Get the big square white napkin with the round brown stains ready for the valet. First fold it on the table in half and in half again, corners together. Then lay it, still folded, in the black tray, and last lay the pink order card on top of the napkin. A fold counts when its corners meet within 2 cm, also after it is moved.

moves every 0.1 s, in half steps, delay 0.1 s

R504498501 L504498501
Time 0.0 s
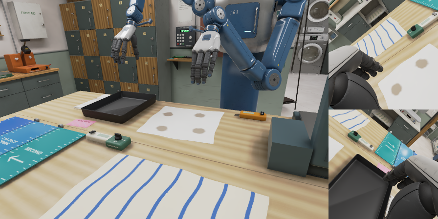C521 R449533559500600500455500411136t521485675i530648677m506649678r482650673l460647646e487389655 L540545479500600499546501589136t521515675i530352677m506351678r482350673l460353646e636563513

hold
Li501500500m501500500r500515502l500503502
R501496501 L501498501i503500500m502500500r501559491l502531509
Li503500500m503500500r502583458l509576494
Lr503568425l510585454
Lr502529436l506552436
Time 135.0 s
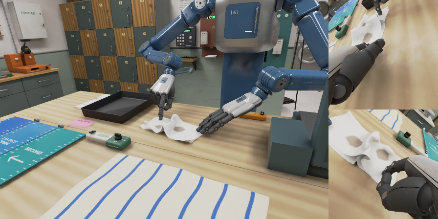C521 R500597502500600500447500415000t546611634i541656673m508557591r486554583l469553577e474530633 L572604447500600499600500492042t579352605i538296637m506282644r475295638l443326621e703552481

hold
hold
hold
Ri501501501 L503500500
L503502500
Lm499501501
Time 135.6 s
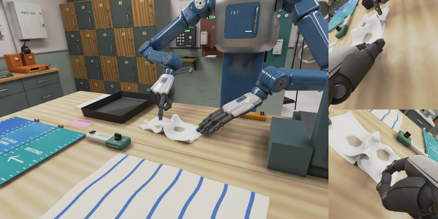C521 R500597502500600500447500415000t546611634i541657672m508557591r486554583l469553577e474530633 L572604447500600499600500492042t579352605i538296637m507282644r475295638l443326621e703552481

Ri500499500
L503500503501500499500
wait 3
Lm500502502
hold
Lm501502502
hold
hold
Lm501502503
hold
hold
Ri499500500
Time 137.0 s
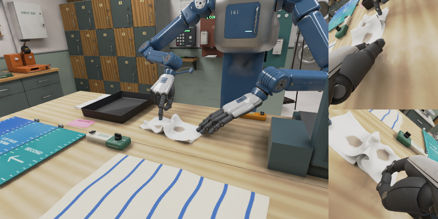C521 R500597502500600500447500415000t546611634i541656672m508557591r486554583l469553577e474530633 L572605447499600500600501492042t579352605i538296637m506282644r475295638l443326621e704552482

R501500501 L503500500
R499498504 L504500498m500503503
R495498506 L508500497
R490498508 L510498495
R489498509i500499500 L510500495
R486498512i501499500 L511500494e494502500
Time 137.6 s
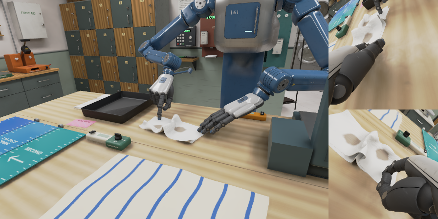C521 R498597503500600500447500415000t546611634i540656672m508557591r486554583l469553577e473528634 L573605446499600500600501491042t579352605i538296637m507282645r475295638l443326621e704552482

R486498512 L511500494
R486498512 L513500495
R488498510i500500501 L513500495
R488498510 L511500494
R489498509 L510500495
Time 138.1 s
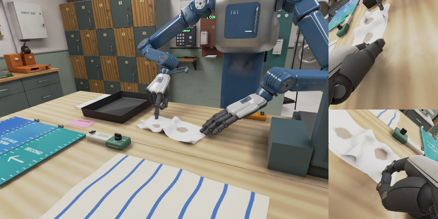C521 R494597506500600500447500415000t546611634i542656672m508557591r486554583l469553577e472525638 L575605444499600500600501491042t579352605i538296637m507282645r475295638l443326621e706552482

R493498507i499499500 Lm499502503
R496498504 L507500498
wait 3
Lm498503503
hold
Lm498504503
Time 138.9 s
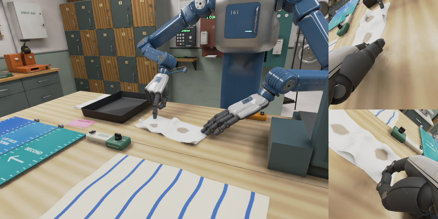C521 R493597507500600500447500415000t546611634i541656672m508557591r486554583l469553577e471523639 L576605444499600500600501491042t579352605i538296637m506282644r475295638l443326621e707551482

hold
hold
hold
R500498503
R497498503i499500500 Lm500502503
R494498503
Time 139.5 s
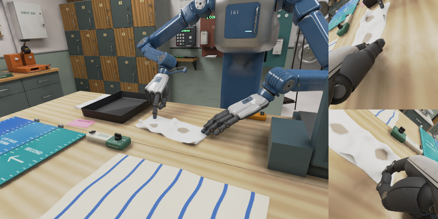C521 R492597507500600500447500415000t546611634i541656672m508557591r486554583l469553577e471523639 L576605444499600500600501491042t579352605i538296637m506283644r475295638l443326621e707551482

R492500503 Lm500502504
R489500503
R489498503
R489498503 Lm500503503
R492498503 Lm500502501
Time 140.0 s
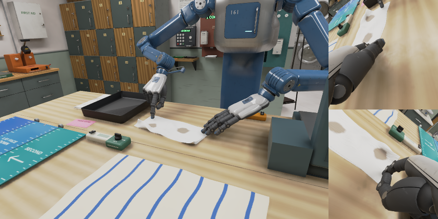C521 R489597508500600500447500415000t546611634i541656672m508557591r486554583l469553577e470521640 L576605444499600500600501491042t579352605i538296637m506282645r475295638l443326621e707551482

R493498502i500499500 Lm500503502
R494498503
hold
hold
hold
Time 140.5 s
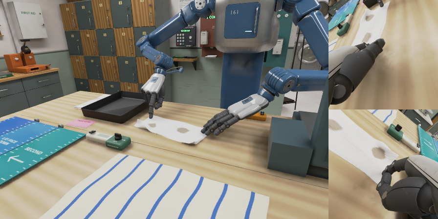C521 R488597508500600500447500415000t546611634i541656672m508557591r486554583l469553577e470520641 L576605444499600500600501491042t579352605i538296637m506282644r475295638l443326621e707551482

Ri499499501
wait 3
R503482497e494494489 L499482501m500503504
R502468491501498499500 L493468502
R505470480501490499500i501500500 L480470504m500500501
R508486470500480500500 L469484507m500498498
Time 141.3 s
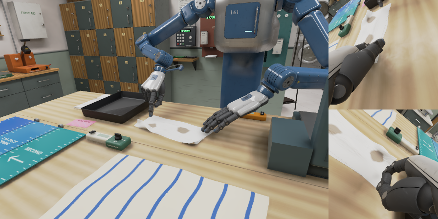C521 R488593507500600500448500414000t546611634i540655673m508557591r486554583l469553577e468518640 L575601444500600500600500492040t579352605i538296637m506285648r475295638l443326621e706550481

R509494457500470500500i501501499 L458492511m500498497
R510496450500466500500 L450496511
R509496446499464499500 L448498512
R510498447499464499500 L448496512
R509496451497468500500 L454496512
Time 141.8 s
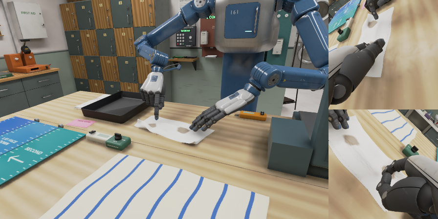C521 R489593494500600501475501403000t546611634i541656672m508557591r486554583l469553577e467518632 L562600446501600500600499492042t579352605i538296637m506283645r475295638l443326621e695552479

R509498460496472499500 L461500510
R509504473497482497500 L475506507
R506512484499490499500 L486512504
R504518493 L494520503
R503520497 L499520501
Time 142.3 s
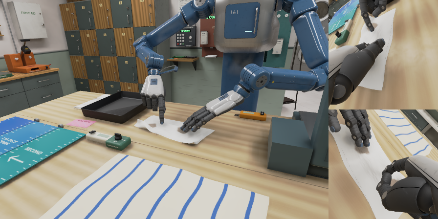C521 R490595486500600501493501400000t546611634i541656672m508557591r486554583l469553577e466520624 L554602448501600500600499492042t579352605i538296637m506283645r475295638l443326621e687553479

R503514500 L503514503
R503504500
hold
hold
Ri499500501 Lm501501502
hold
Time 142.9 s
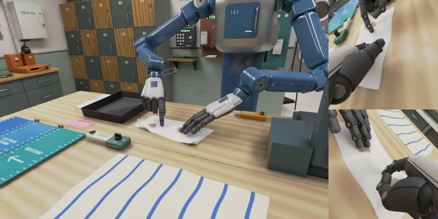C521 R491597486500600500493500400000t546611634i541657672m508557591r486554583l469553577e467521624 L554605448500600500600500492042t579352605i538296637m506282644r475295638l443326621e687554481

hold
Ri500499500
hold
Ri500499500
Lm500502502
hold
Ri500498501
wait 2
R506498500 L499500501
R508498497 L496500504m501502503
R513498495 L493498507
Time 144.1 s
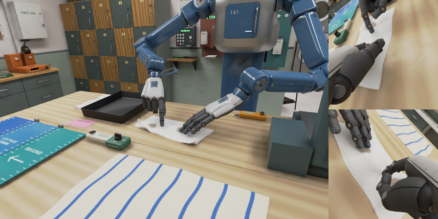C521 R491597486500600500493500400000t546611634i541656673m508557591r486554583l469553577e467521624 L553605449499600500600501492042t579352605i538296637m506282644r475295638l443326621e687554481

R514498494 L492498509
R515498492i500499500 L489500509
R515500492 L488500510
R515500492 L489500512
R514498494 L491500510
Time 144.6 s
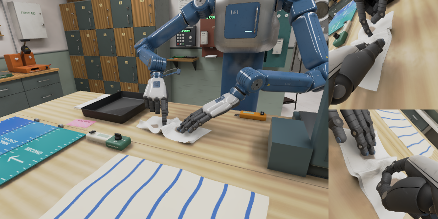C521 R494597483500600500493500400000t546611634i540655673m508557591r486554583l469553577e468523621 L550604451499600500600501492042t579352605i538296637m506282645r475295638l443326621e684554481

R513498495i501501500 L493500507m500502501
R510500495 L496498504
L497498503
R503498500
Ri501500499
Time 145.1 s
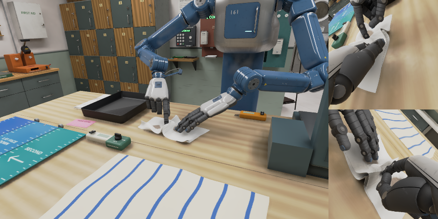C521 R496597482500600500493500400000t546611634i541656673m508557591r486554583l469553577e469525620 L548604452499600500600501492041t579352605i538296637m506283645r475295638l443326621e683555482

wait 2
R503498500 Lm501501501
hold
Ri500500501
hold
R506498500i499500501 L500500503
R507500498 L497500506m501500502
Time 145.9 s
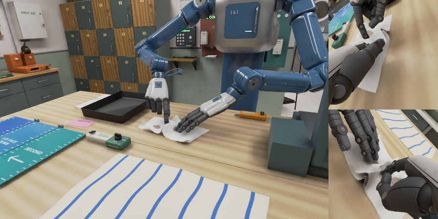C521 R496597482500600500493500400000t546611634i541656672m508557591r486554583l469553577e469525619 L548604452499600500600501492041t579352605i538296637m506283645r475295638l443326621e682555481

R510500495 L493500507
R511500497 L492498509
R511500497 L493498507m501500499
R510500495i501499500 L495500506m501499498
Lm501498497
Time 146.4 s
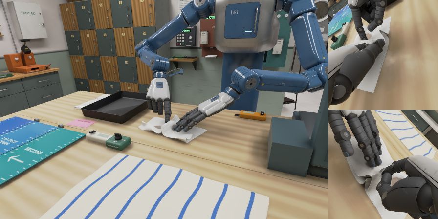C521 R497597481500600500493500400000t546611634i540656673m508557591r486554583l469553577e469526618 L546604454499600500600501492042t579352605i538296637m506282645r475295638l443326621e681555482

Lm501498497
Ri501500499
Lm501498496
Ri502500500 Lm501498496
Lm501498495
Lm501497493
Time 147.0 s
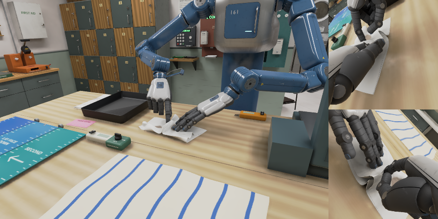C521 R498597480500600500493500400000t546611634i541656672m508557591r486554583l469553577e470526618 L546604454499600500600501492041t579352605i538296637m506283646r475295638l443326621e681555482

Lm501495491
Ri500499500 Lm500499498
Lm499503505
Lm499504506
Ri500499501
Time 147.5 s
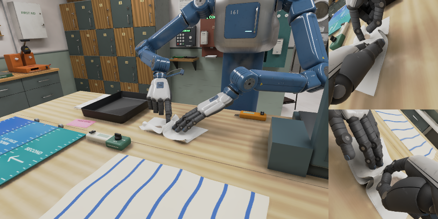C521 R498597480500600500493500400000t546611634i541656672m508557591r486554583l469553577e470526618 L546605454500600500600500492042t579352605i538296637m507281642r475295638l443326621e680555482

Lm499501503
hold
Lm500502503
Ri500499500 Lm500501500
hold
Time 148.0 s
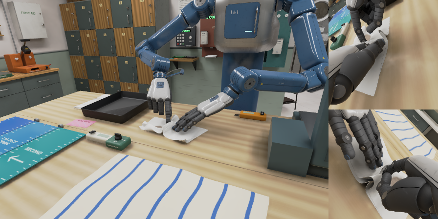C521 R498597480500600500493500400000t546611634i541656672m508557591r486554583l469553577e470526618 L546605454499600500600501492042t579352605i538296637m506281644r475295638l443326621e680555482

Ri499499500 Lm500502502
hold
R503498503 Lm500503503
Ri500499501 Lm500503503
hold
R503498500
R503498500 Lm500502503
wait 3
